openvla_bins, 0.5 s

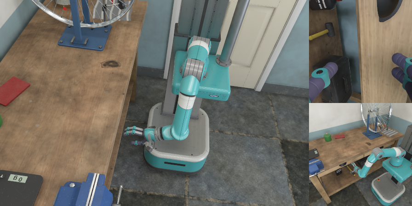R -108 157 1303, -93 17 33, -35 -66 -67, 64, tips 0 -35 122, 10 43 123, -10 44 122. Camera 1846, 8 -66 -75

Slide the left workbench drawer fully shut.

153 126 121 128 128 128 134 128 128 128 128 128 128 128 127 128
